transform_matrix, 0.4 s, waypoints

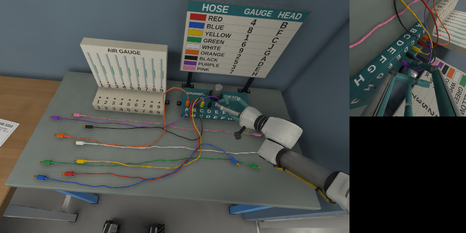R 711 -392 80, 69 52 -50, 43 26 86, 37, tips 0 53 154, 7 7 201, -8 8 200. Base. Camera 236 -191 692, 54 -1 -84, 7 -100 6
matrix: -0.577 0.431 0.694 0.711 0.816 0.263 0.515 -0.392 0.040 0.863 -0.503 0.080; gripper: 0.037; thumb: 0.000 0.053 0.154; index: 0.007 0.007 0.201; middle: -0.008 0.008 0.200
base: 0.000 0.000 0.000

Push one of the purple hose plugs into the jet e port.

matrix: -0.574 0.468 0.672 0.707 0.819 0.327 0.471 -0.396 0.000 0.821 -0.571 0.057; gripper: 0.029; thumb: 0.000 0.054 0.154; index: -0.007 0.001 0.195; middle: 0.005 0.001 0.196
